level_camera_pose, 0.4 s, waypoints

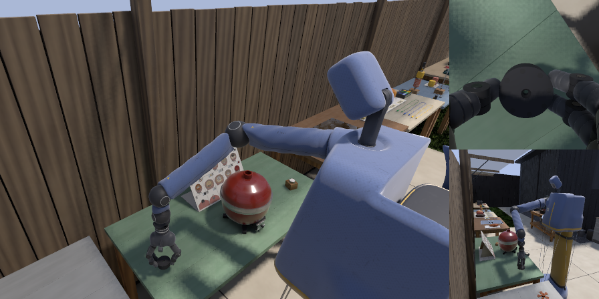R -241 1124 872, -1 100 -10, -100 -1 -1, 49, tips 0 -36 176, 15 35 178, -15 37 178. Base. Camera 1211, 2 51 86, 100 -3 0
R440781468499600490400499499049t500500500i500500500m500500500 B500500500

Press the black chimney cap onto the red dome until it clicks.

R461760488499599490400500510034t500522494i500483496m500482496
